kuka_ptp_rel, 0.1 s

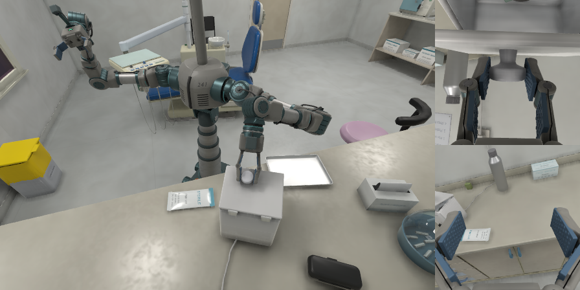R joints 88 55 -18 110 -84 82 24, 450 -242 539, 69 67 -27, 65 -74 -17, 96. L joints 51 84 -20 127 -111 92 52, 453 443 263, 62 20 -76, -30 95 1, 39. Torso joints 323. Base. Camera 851 576 773, -64 -38 -67, -49 87 -3

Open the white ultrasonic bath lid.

L: PTP_REL {A1 6.58, A2 -3.67, A3 -3.74, A4 -4.90, A5 0.56, A6 4.78, A7 -2.49}
L: GRIP(36.0)
